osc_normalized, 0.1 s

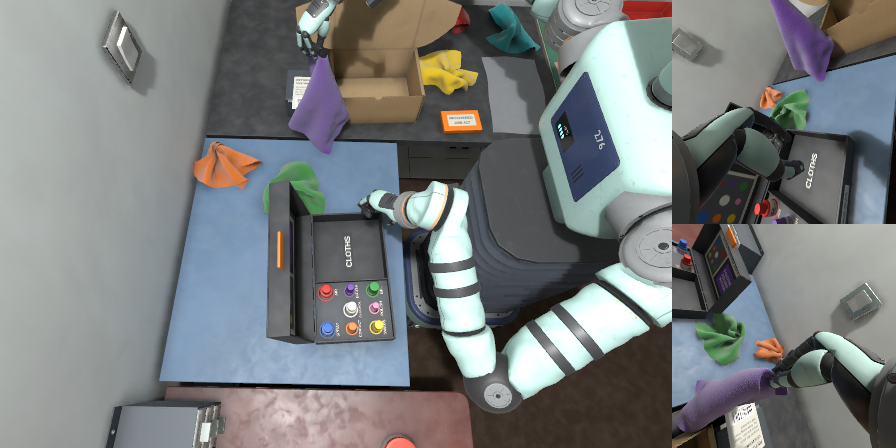R 568 -264 288, 0 0 -100, 83 55 0, 0, tips 11 30 106, 18 41 105, 3 41 106. L 431 69 172, 0 0 -100, -82 58 0, 30, tips 13 -18 104, 17 -60 105, 4 -60 106. Base. Camera 539 379 870, -2 -39 -92, -100 1 2

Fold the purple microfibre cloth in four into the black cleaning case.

[-0.023, 0.018, -0.050, 0.000, 0.000, 0.000, 1.00, 0.000, 0.000, 0.000, 0.000, 0.000, 0.000, 0.000, 0.000, 0.000, 0.000, 0.000, 0.000, 0.000, 0.000, 0.000, 0.27, 0.000, 0.000, 0.000, 0.000, 0.000, 0.000, 0.000, 0.000, 0.000, 0.000, 0.000, 0.000]
